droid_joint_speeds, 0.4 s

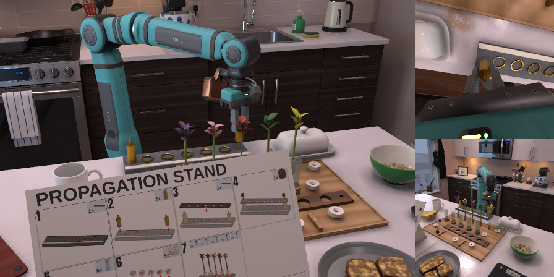R joints -46 -12 106 0 86 -163, 384 340 97, 0 0 -100, 49 -87 0, 24. Camera 1488 79 582, -90 14 -42, 15 99 -1

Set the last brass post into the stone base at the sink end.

[-0.01, -0.01, 0.02, 0.00, -0.03, 0.01, 0.85]
